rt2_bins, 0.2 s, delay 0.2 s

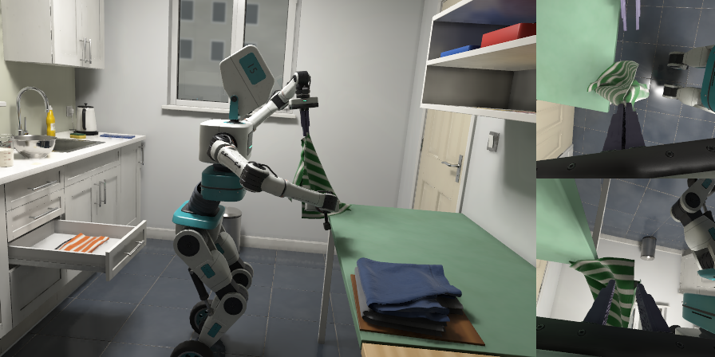R 451 -161 874, -11 93 -34, -99 -12 0, 40. L 397 101 1162, 16 -6 -98, -95 -26 -14, 2. Base. Camera 319 -1924 1353, -4 98 -20, 100 6 7

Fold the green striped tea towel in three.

0 128 128 128 128 128 128 175 128 128 128 128 128 128 248 127 128 128
